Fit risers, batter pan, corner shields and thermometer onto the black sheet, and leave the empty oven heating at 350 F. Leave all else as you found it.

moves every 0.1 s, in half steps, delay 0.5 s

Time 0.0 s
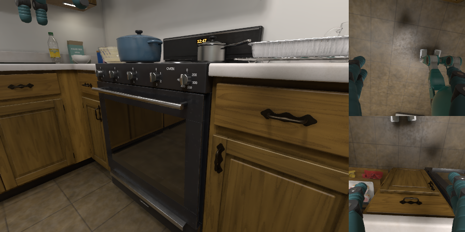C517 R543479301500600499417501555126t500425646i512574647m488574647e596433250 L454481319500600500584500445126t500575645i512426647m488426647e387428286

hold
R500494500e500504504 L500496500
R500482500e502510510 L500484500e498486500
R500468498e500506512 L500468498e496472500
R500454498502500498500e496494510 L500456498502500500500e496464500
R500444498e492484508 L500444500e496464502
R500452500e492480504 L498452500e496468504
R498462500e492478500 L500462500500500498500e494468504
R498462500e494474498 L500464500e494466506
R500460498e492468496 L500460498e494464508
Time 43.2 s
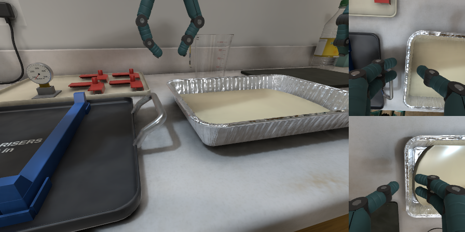C526 R581507324500600500403501474025t500479645i512520646m488521646e619455261 L496507331500600500597500526032t500525645i512476647m488476647e436459289

R494536498 L506536502
R492524498 L508524502
R494512498 L506510500
hold
R500500500 L500500500
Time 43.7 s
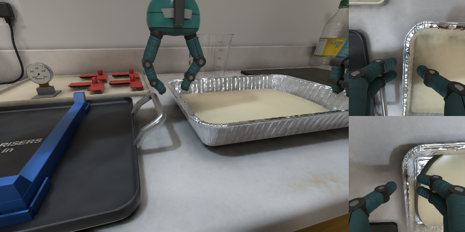C526 R582524320500600500403500477032t500475645i512524646m488524646e623461258 L498525329500600500597500523032t500525645i512476647m488476647e435468290

hold
Rt500503500i500497500m500496500 Lt500496500i500504500m500504500
Rt500504500i500496500m500495500 Li500505500m500505500
Lt500496500i500505500m500505500
Rt500504500i500496500m500495500 Lt500496500i500505500m500505500
Rt500504500i500496500m500495500 Lt500496500i500505500m500505500
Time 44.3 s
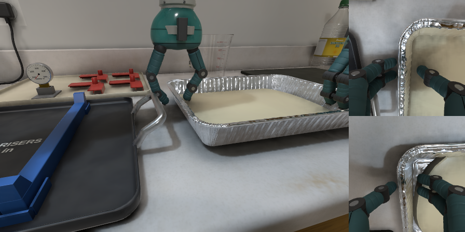C526 R580529319500600500403500477032t500475645i512524646m488524646e623463258 L499529329500600500597500523032t500525645i512476647m488476647e436471290

Rt500504500i500496500 Lt500496500i500505500m500505500
Rt500504500i500496500m500495500 Lt500496500i500505500m500505500
Rt500504500i500496500m500495500 Lt500496500i500505500m500505500
Rt500504500i500496500m500495500 Lt500496500i500505500m500505500
Rt500504500i500496500m500495500 Lt500496500i500505500m500505500
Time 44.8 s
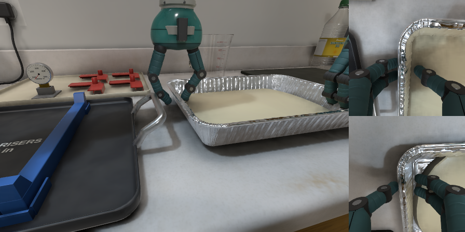C526 R580529319500600500403500477022t500480645i512520646m488518646e623463258 L499529329500600500597500523020t500519645i512482647m488482647e436471290

Rt500504500i500496500m500498500 Lt500496500i500505500m500505500
Rt500499500i500496500m500500499 Lt500501500i500506500m500506500
R500500500i500496500m500500499 Lt500499499i500501499m500501499
Rt500503499i500499499m500496499 Lt500496498i500502498m500502498
Rt500508497i500497498m500494498 Lt500492497i500504497m500504497
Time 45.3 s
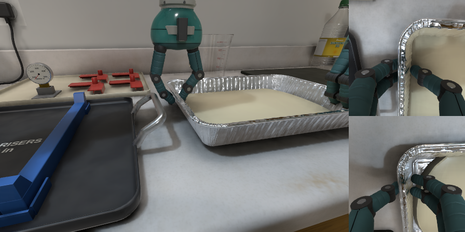C526 R580529319500600500403500477010t500485645i512514646m488512647e623463258 L499529329500600500597500523007t500513645i512489647m488489647e436471290

Rt500510497i500496498m500492498 Lt500492497
R500498500i500495498 L500496502i500504498
R498484504 L498484504i500505498
R496470508m500492497 L496470508m500504498
R494456516 L494456516
R492448520e484480516 L492448520
R492440520e484474514 L492440522
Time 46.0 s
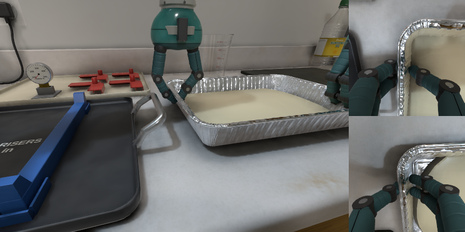C526 R580529319500600500403500477006t500488645i512511646m488511646e622463258 L499529329500600500597500523000t500511645i512494646m488494645e436471290

R490432516e484474514 L490432518
R484424506e486472510 L484424506
R474422494e486470508 L474422492
R448444478e484478510 L446444478
R420476468e480490518 L420478466500498500500
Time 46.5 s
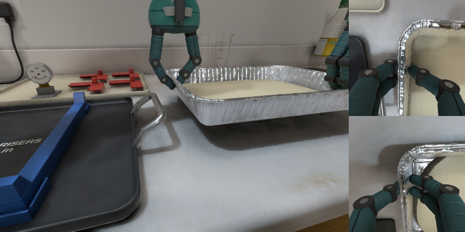C526 R579521323500600500403500477006t500488645i512511646m488511647e621460260 L498521332500600500597500523000t500510645i512494646m488494645e437466290

R404496466e474496526 L404498462
R404500466e470496528 L404500462
R404496464500498500500e464492530 L406496462
R406498462 L406500460
R404502462 L406502460498498500500
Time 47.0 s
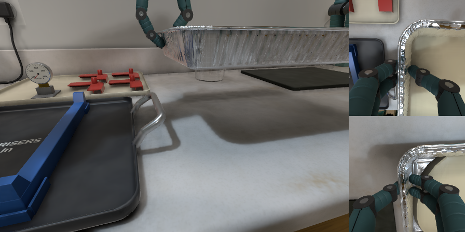C526 R572503323500600500403500477006t500488645i512511646m488511647e616454263 L491503332500600500597500523000t500511645i512494646m488494645e432457289

R404500464 L404498462
R404498464 L404498462
R404498464 L406500462
R406498464500498500500e434490532 L408498462
R406498464e428488530 L406498462
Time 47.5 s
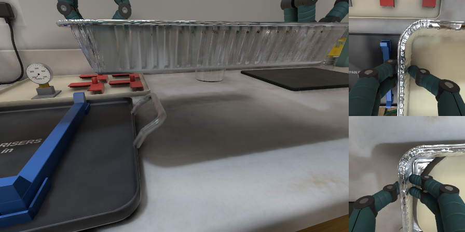C526 R547502313500600500403500476006t500488645i512511646m488511647e608452271 L466503322500600501597500524000t500510645i512494646m488494645e405458281

R404498464e424490528 L406498462498498500500
R404500464e420494526 L406500462
R404498464e416494522 L406500462
R406498464500498500500e414492516 L408498462
R410498464e416492510 L412498462
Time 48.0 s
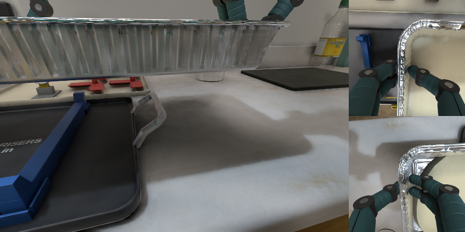C526 R522503304500600500403500475006t500488645i512511646m488511647e592452280 L440503312500600501597500524000t500510644i512493646m488494645e383457265

R416498468e422492504 L418498466
R434500474 L434500472498498500500
R454500482 L454500480
R476498492 L478498492
L494496498500500502500
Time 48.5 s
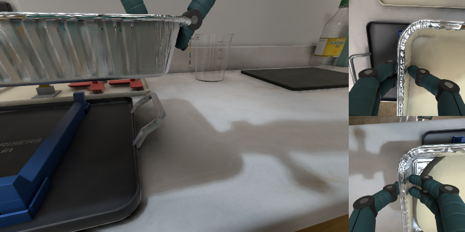C526 R496503294500600500403500475006t500488645i512511646m488510647e570449287 L415503302500600500597499525000t500510644i512493646m488493646e369454243

hold
hold
R500520498 L502520498
R500544498 L502544498
R500556498 L502556498
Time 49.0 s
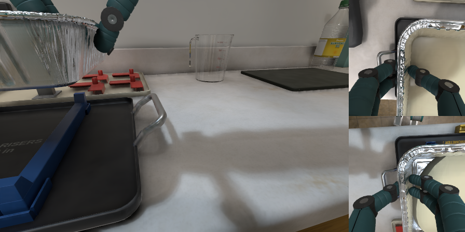C526 R481503288500600500403500474006t500488645i512511646m488510647e555449287 L399503295501600500597499526000t500510644i512493646m488493646e365450229

R500552500 L502552498
R500546500 L502546498
R500540500 L502538498
R500530500i500497499m500492496 L502530500t500495498i500507497m500506498
R500524500 L502522500
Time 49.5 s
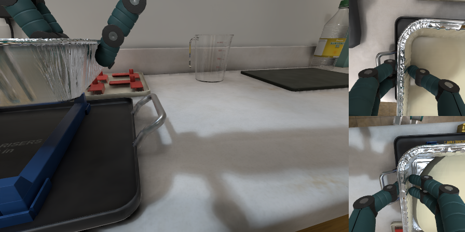C526 R481508288500600500403500474006t500488645i512511646m488510647e555452288 L399508295500600500596500526000t500510644i512493646m488493646e364451229

R500518500 L502518500
R500516500 L502516498
R500510498e498498500 L502510498
hold
hold
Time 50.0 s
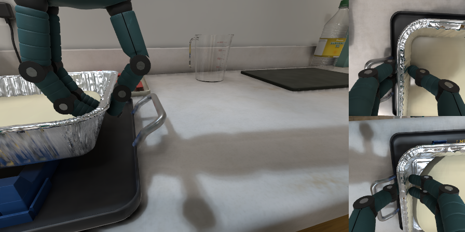C526 R481520288500600500403500474006t500488645i512511646m488510646e555459289 L399520295500600500596500526000t500510644i512493646m488493646e364454230

hold
Rt500506498i500498500m500495499 L498506498t500497499i500505498m500505498
Rt500502499i500499500m500498500 Lt500499499i500502499m500502499
Rt500499500i500501500m500501500 L498504498t500501500i500499500m500499500
Rt500498500i500502500m500502500 Lt500502500i500498500m500497500
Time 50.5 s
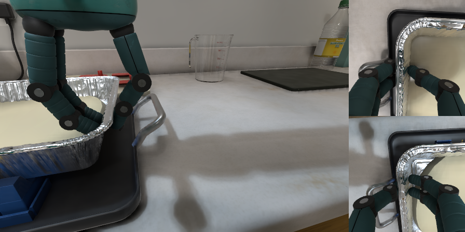C526 R481523288500600500403500474005t500488645i512510646m488509645e555460289 L399523295499600500596500526000t500509644i512493646m488493646e364455231

Rt500497500i500504500m500503500 L498502500500500498500t500503500i500496500m500496500
Rt500496500i500505500m500504500 Lt500504500i500495500m500495500
Rt500491500i500509500m500510500 L500498500500500500500t500513501i500486501m500487501
R500496502i500508501 L500496500t500513501m500488501
R504484502i500506501m500507501 L494484498t500508501
R510466502m500504501 L488466498m500495500
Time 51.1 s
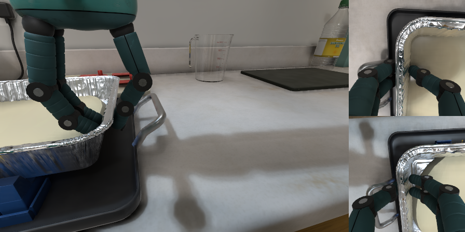C526 R481523288500600500403500474008t500486646i512512646m488511646e555460289 L399524295500600500596500526002t500511644i512492646m488492646e364455231

R510438502i500502500 L492438500500498500500i500498500
R512420506500506500500 L502420510500492500500
R542440522500528500500 L522442538502470500500
R578478542500552500500e576482494 L540478566502448500500e520518572
R596498552498562502500e590492490 L550496580502438498500
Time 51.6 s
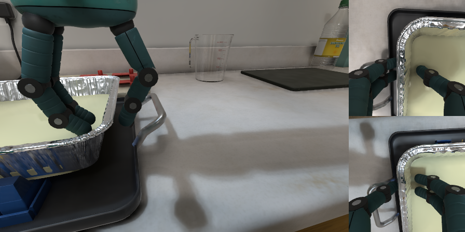C526 R481522288500600500403500474027t500477646i512521647m488521646e555459289 L399523295500600500597500526028t500524645i512479647m488479647e364454230

R598498554500564502500 L552496584504436498500
R596494550500564500500 L548496580504436498500
R594498548500564498500 L548498578504436498500
R594498550500564500500 L548496580506436498500
R596498552500564500500 L550496580506434498500
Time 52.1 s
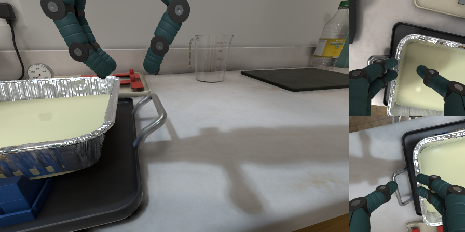C526 R491508293500600501400500494029t500476646i512523647m488523647e565451288 L402509302501600501589499546030t500524645i512477647m488477647e366454237

R596496550500564500500e560492470 L550496580504434498500
R596496550500562500500e554492470 L550496580504436498500
R594496550500562500500e548496472 L550496582506436498500
R596500550500564500500e542500474 L550498582506436498500
R596496550500564500500 L548496580506436496500
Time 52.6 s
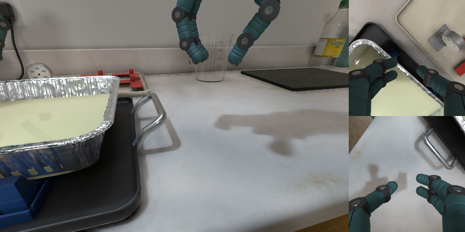C526 R516507307500600500414500552029t500476646i512523647m488523647e587451282 L415508324501600504548496588030t500524645i512477647m488477647e377459258

R592496548500560500500 L546494576506438496500
R578500540500550500500 L538498566506448498500
R558498530502538498500 L530498550504460500500
R530498516502522498500 L514496528502478500500
L504498508502492500500
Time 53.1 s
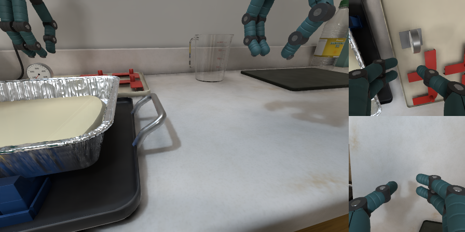C526 R542507320500600500458500591029t500476646i512523647m488523647e602450275 L429508346500600507489493599030t500524645i512477647m488477647e396460276

R500500500500500500500
hold
L502504502
L510520510
L516540516
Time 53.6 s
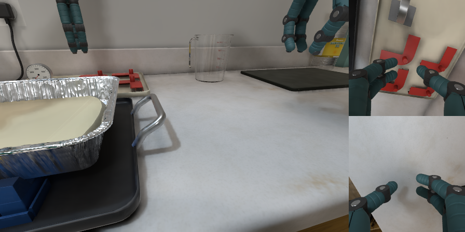C526 R560506329500600500498500600029t500476646i512523647m488523647e606451271 L438507360498600508450492586030t500524645i512477647m488477647e416460285

L516558518
L514566516
L510564508502500500500
L504552502
L500540500
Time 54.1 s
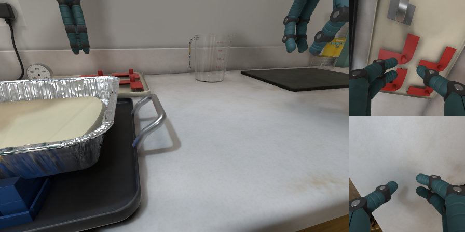C526 R560506330500600500498500600029t500476646i512523647m488523647e607451271 L439509361498600509449491586030t500524645i512477647m488477647e417461286

L500530500
L500518500
hold
hold
hold
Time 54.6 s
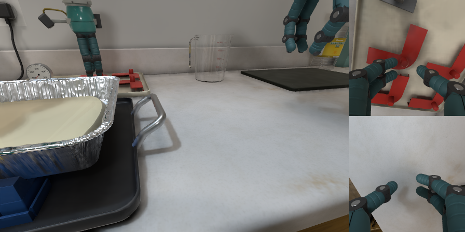C526 R560506330500600500498500600029t500476646i512523647m488523647e607451271 L441525364498599510449490585030t500524645i512477647m488477647e421468287

R510494484500496500500t500501500i500499500m500499500 Lt500495500i500505500m500505500
R520486464500492500500t500505499i500497499m500496499 L500498502
R530480448500488500500t500503500i500497500m500498500 Lt500495500i500505500m500505500
R534478442498486500500t500504499i500497499m500497499 Lt500495500i500505500m500505500
R530480448498486500500t500499500i500499500m500500501 Lt500495500i500505500m500505500
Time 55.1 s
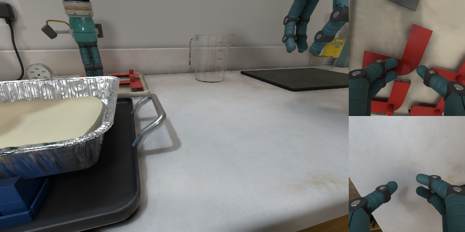C526 R560506330500600500498500600029t500476646i512523647m488523647e607451271 L441529364498599510449490585030t500524645i512477647m488477647e421471288

R522486462498490500500t500499500e526486466 Lt500495500i500505500m500505500
R510492480 Lt500495500i500505500m500505500
Lt500495500i500505500m500505500
R500500500500500500500m500500499 Lt500495500i500505500m500505500
L500496500t500501500i500500499m500505500
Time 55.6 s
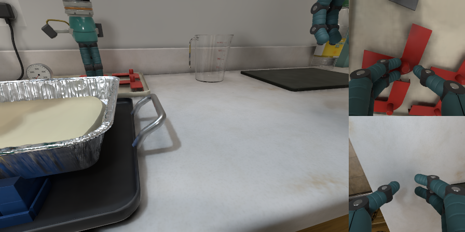C526 R567502318500600500489500599023t500480645i512520646m488520646e615449263 L441528365498599510449490585017t500518645i512484647m488483647e421470288

L500472500i500500499m500503500
L498444500t500494497i500506497m500503498
L498418500t500488495i500509497m500504497
L504408496500504500500t500489496i500509497m500506497
L520412478500516500500t500492497i500507498m500505498
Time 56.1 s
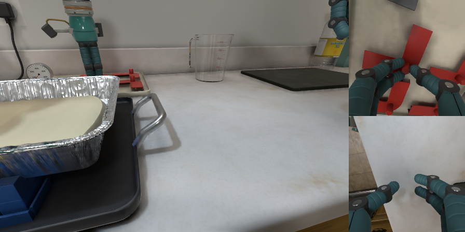C526 R569500314500600500486500599024t500479645i512520646m488520647e618447259 L441528365498599510449490585007t500513646i512488648m488490647e421470288

L526440470498522502500t500501503i500501502m500501502
L514474480498514502500
Lt500504502i500497501m500498501
R500500502 Lt500496498i500504498m500504498
Lt500490496i500508497m500508497
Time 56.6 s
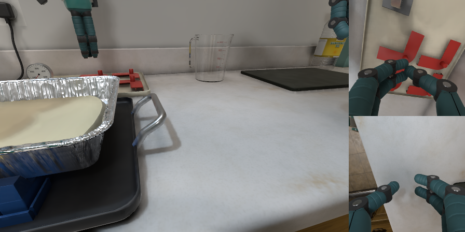C526 R569500314500600500486500599024t500479645i512520646m488520646e618447259 L442510364498599511451490587000t500505642i512495644m488495645e421462288

Lt500488494i500510496m500510496
R500500500 Lt500492497i500506498m500507498
R506504522 L488502492498492500500t500496497i500502498m500503498
R516508552 L474504480494482498500t500506500i500493500m500493500
R524512580 L458508470492472496500t500515501i500485501m500485501
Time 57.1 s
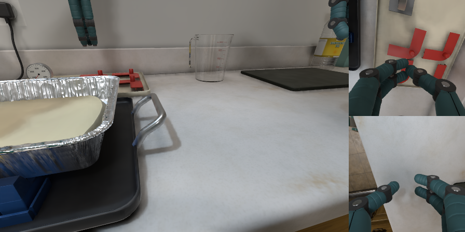C526 R569501315500600500486500599024t500479645i512520646m488520646e618447259 L445504360498599510459490591000t500506644i512495646m488496646e419458286

R530514598 L448508464490466496500t500516502i500485502m500484501
R532516606 L450508466490468496500i500489501
R532516608 L462506474492474496500
R530514594 L478504484496484498500
R524512574
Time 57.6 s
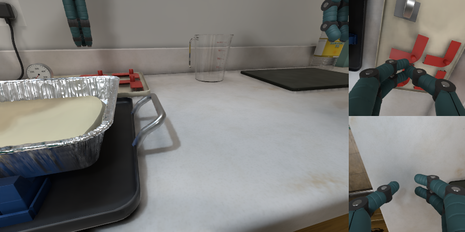C526 R571502322500600500486500599024t500479645i512520646m488520646e616448261 L441505357498600507451493587000t500506644i512494645m488494645e416458286

R514506546
hold
hold
R502500500
hold
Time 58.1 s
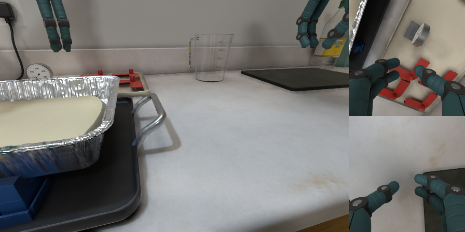C526 R579505348500600499486501599024t500479645i512520646m488520646e601454276 L432506350500600501433499574023t500521646i512481646m488480647e406460282

B506497500
B517491499
L502502504498500500500 B529485498
B533483498
R504506508 B528486499
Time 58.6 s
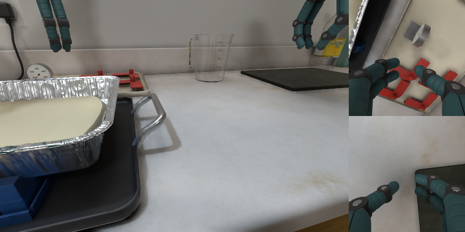C526 R580506352500600500486500599024t500479645i512520646m488520646e595455280 L432506351500600501433500574024t500521646i512480646m488480647e406460282

B514493500
hold
hold
L498498496
hold
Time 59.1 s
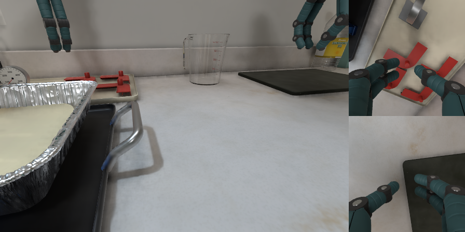C526 R580507352500600500486500599024t500479645i512520646m488520646e594455277 L432507350500600499433500574024t500521646i512480646m488480647e405459279

hold
hold
hold
hold
hold
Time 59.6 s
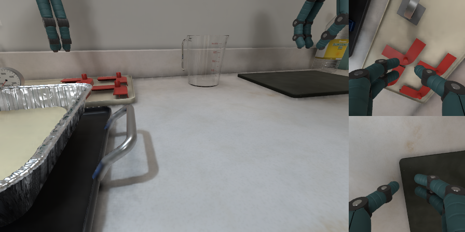C526 R580506352500600500486500599024t500479645i512520646m488520646e596455280 L432506350500600500433500574024t500521646i512480646m488480647e406460282

L508522510
R500498500 L516544516
L518564516
L516570514
L510566510
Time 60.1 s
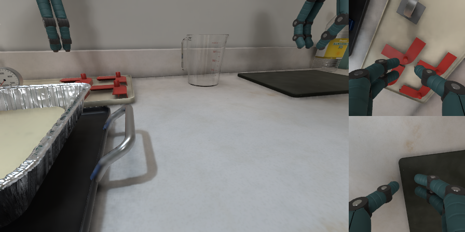C526 R580506352500600500486500599024t500479645i512520646m488520646e595455280 L432506350500600500433500574024t500521646i512480646m488480647e406460282

L504554504
L500542500
L500532500
L500518500
hold
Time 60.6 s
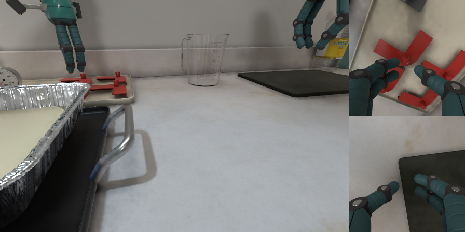C526 R580506352500600500486500599024t500479645i512520646m488520646e595455280 L435520354500600500433500574024t500521646i512480646m488480647e410465284

hold
hold
R492498478 L498500500t500494500i500504500m500505500
R486494454 L496500500
R482490430 L498498498t500494500i500504500
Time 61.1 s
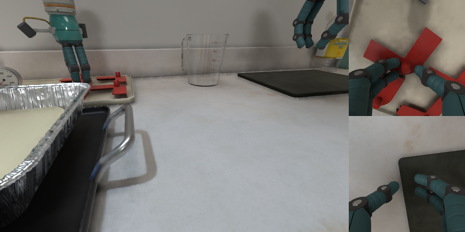C526 R580506352500600500486500599024t500479645i512520646m488520646e595455280 L436529354500600500433500574024t500521646i512480646m488480647e410471284

R478488418 Lt500494500i500505500m500505500
R474488414 Lt500494500m500505500
R474488414e546482454 Lt500494500i500505500m500505500
R474488414e540482456 Lt500499500i500501500m500505500
R476488418e534486460 Lt500498499m500501500
R480492432e526490468 L500502500t500493497i500505498m500504498
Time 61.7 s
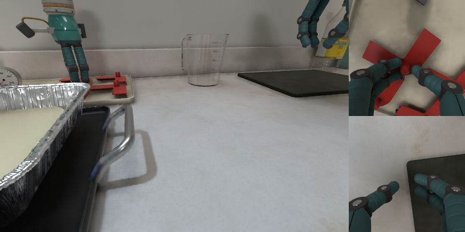C526 R578505344501600500486500599024t500479645i512520646m488520646e604454274 L435529354500600500433500574014t500515646i512484646m488484647e410471284

R486494452e518490476 L500496500t500488495i500508497m500506497
R492496476 L498472500t500489495
R496498492 L498442500i500509497
L500414500
R502500500500498500500 L504406496500502500500t500492497
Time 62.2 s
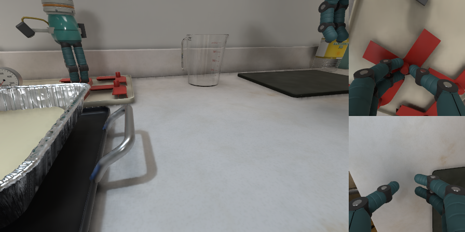C526 R571502321501600501486500599024t500479645i512520646m488520646e617450262 L435529354500600500433500574007t500512646i512486647m488489647e410471284

L520412482500516500500
L538430466500532502500
L558460448498546502500
L570486436498556500500
L574500432498560500500t500491496i500510496m500506498
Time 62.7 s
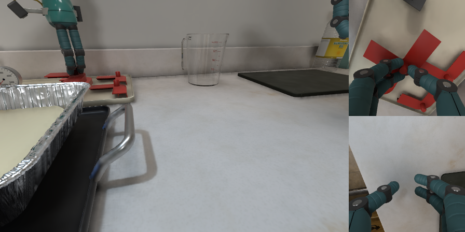C526 R569500314500600500486500599024t500479645i512520646m488520646e619448259 L435517354500600500433500574003t500509645i512487647m488490646e410465284

L576500432498560500500t500490495
R500500500 L576502432498560500500t500489494i500512495m500508497
L576502430498560500500t500488494
L576502430498560500500
L576500432498562500500t500492497i500509497m500505498
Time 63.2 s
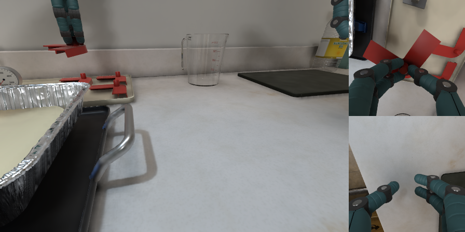C526 R569500314500600500485500599024t500479645i512520646m488520646e619448259 L447502344499600500460499592003t500509645i512487647m488490646e407458282

L576500432498562500500
L574500432498560500500
L574502434498560500500
L572500436500558500500
L560500446500548500500e538486508
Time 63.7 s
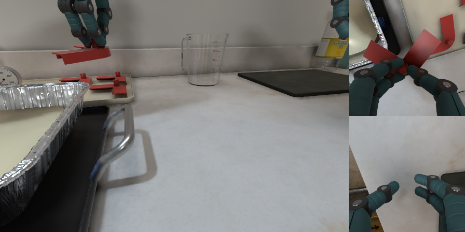C526 R569500314500600500485500599024t500479645i512520646m488520646e619448259 L467502325499600501515499599002t500508645i512487647m488491646e408459283

L544500460498536500500e528474502
L522500478498518500500t500491496i500510496e514480500
Lt500492496i500509496m500504498
hold
hold
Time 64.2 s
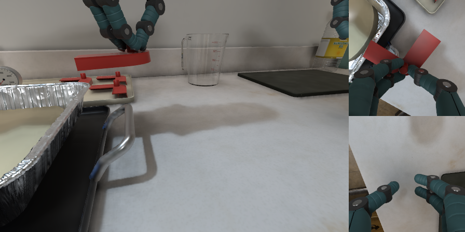C526 R569500314500600500485500599024t500479645i512520646m488520646e619448259 L487502308499600501566500575003t500509645i512487647m488491646e418459286

L500500500500500500500
R500500500
B499500502
B499498509
B497495520
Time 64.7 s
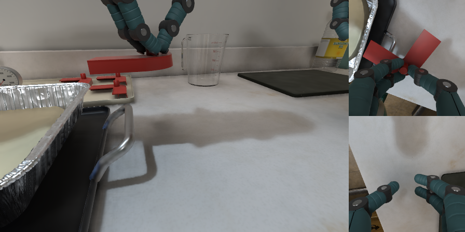C526 R569501314500600500485500599024t500479645i512520646m488520646e619448258 L493503302500600500577500563003t500509645i512487646m488490646e422456287

B496493531
B495491541
B494489550
B492487558
B492485565
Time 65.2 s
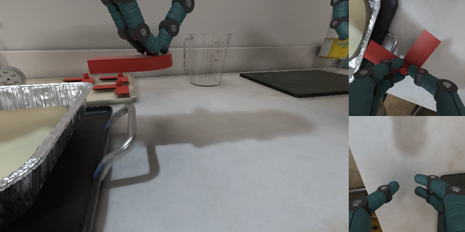C526 R569500314500600500485500599024t500479645i512520646m488520646e619448258 L493503302500600500577500563003t500509645i512487646m488490646e423456288

B491484570
B491483575
B490483579
B490482581
B490482581
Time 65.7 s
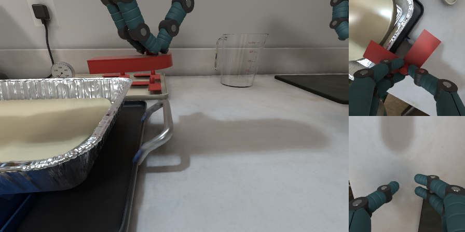C526 R569501314500600500485500599024t500479645i512520646m488520646e620448256 L493503302500600500577500563003t500509645i512487646m488490646e423456289

B491482579
B491483576
B491483573
B492485567
B492486560
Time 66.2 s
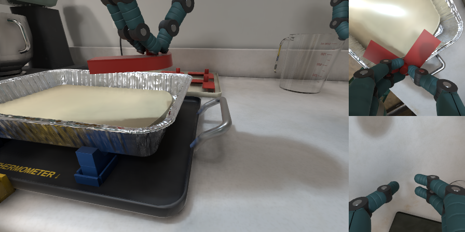C526 R569500314500600500485500599024t500479645i512520646m488520646e620448256 L493503302500600500577500563003t500509645i512487646m488490646e424456290

B493488553
B494490545
B496493535
B497495525
B498497514
